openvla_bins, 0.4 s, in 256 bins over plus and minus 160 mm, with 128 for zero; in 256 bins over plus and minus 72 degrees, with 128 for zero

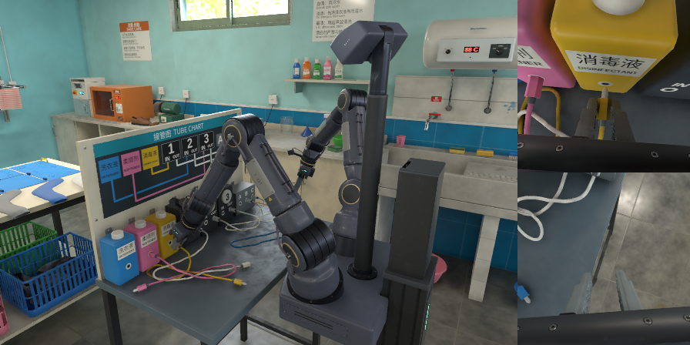R 173 68 1666, -34 87 35, 17 -31 94, 30. L -289 255 1286, -47 70 53, 53 -26 81, 17. Base. Camera 691, -1 -95 -31

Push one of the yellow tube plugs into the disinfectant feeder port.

129 128 127 128 128 128 71 111 124 138 128 128 128 19 128 128 128
